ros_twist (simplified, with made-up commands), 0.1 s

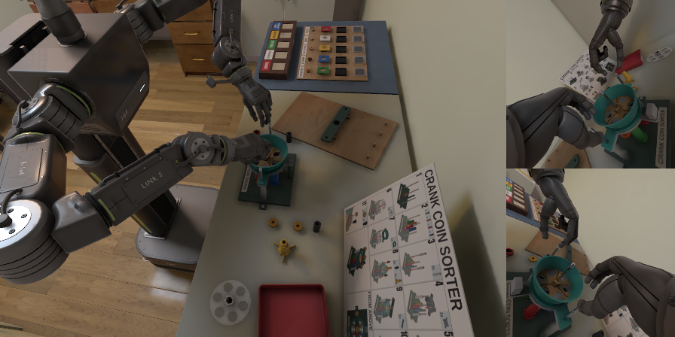R 500 -121 1012, 20 20 -96, 72 63 28, 28, tips 13 19 104, 20 60 105, 5 60 105, -8 34 55, -18 33 50. L 483 21 1001, 20 -19 -96, -74 62 -27, 29, tips 12 -18 105, 20 -60 105, 5 -60 105, -8 -34 56, -18 -33 50. Base. Camera 629 -543 1556, -19 57 -80, 98 19 -10

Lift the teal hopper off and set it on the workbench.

right_twist: {linear: {x: -0.083, y: 0.056, z: -0.079}, angular: {x: 0.07, y: -0.11, z: 0.22}}
right_gripper: {position: 0.028}
right_thumb: {thumb_x: 0.000, thumb_y: 0.000, thumb_z: 0.000}
right_index: {index_x: 0.000, index_y: 0.000, index_z: 0.000}
right_middle: {middle_x: 0.000, middle_y: 0.000, middle_z: 0.000}
right_ring: {ring_x: 0.000, ring_y: 0.000, ring_z: 0.000}
right_little: {little_x: 0.000, little_y: 0.000, little_z: 0.000}
left_twist: {linear: {x: -0.037, y: -0.043, z: -0.045}, angular: {x: -0.03, y: -0.12, z: -0.30}}
left_gripper: {position: 0.029}
left_thumb: {thumb_x: 0.000, thumb_y: 0.000, thumb_z: 0.000}
left_index: {index_x: 0.000, index_y: 0.000, index_z: 0.000}
left_middle: {middle_x: 0.000, middle_y: 0.000, middle_z: 0.000}
left_ring: {ring_x: 0.000, ring_y: 0.000, ring_z: 0.000}
left_little: {little_x: 0.000, little_y: 0.000, little_z: 0.000}
cmd_vel: {linear: {x: 0.000, y: 0.000}, angular: {z: 0.00}}
